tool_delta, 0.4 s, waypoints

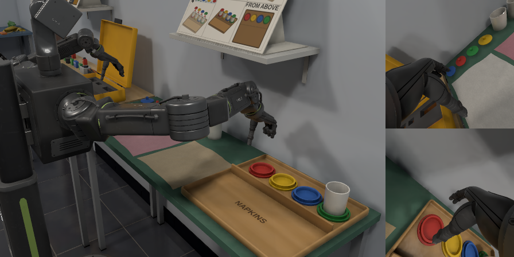R 220 524 1090, 0 100 0, 81 -1 58, 81, tips 13 -8 104, 20 88 104, 5 87 105, -8 33 56, -18 33 50. L -363 463 1610, 0 100 0, -81 0 -58, 81, tips 13 10 103, 18 -89 104, 3 -90 105, -11 -90 102, -24 -88 86. Base. Camera 645, 0 41 91, 100 0 0

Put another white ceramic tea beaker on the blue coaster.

R659523503500500500500t500500500i500500500m500500500r500500500l500500500 L501500500 B500500500
